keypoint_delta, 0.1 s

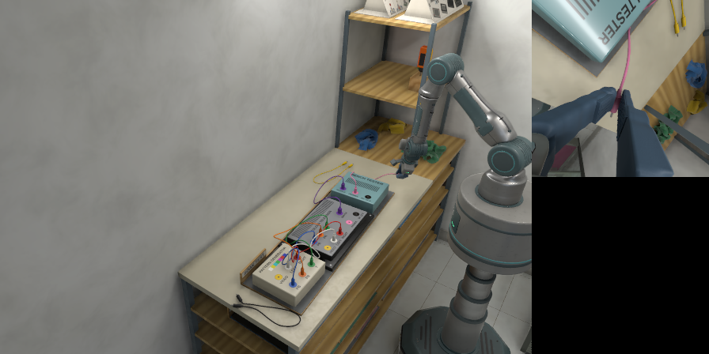R 636 1206 1843, -5 87 50, 14 -49 86, 9. Base. Camera 1325, -1 55 83, 100 2 0

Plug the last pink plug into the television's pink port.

R488462465467486519472489509 B500500500
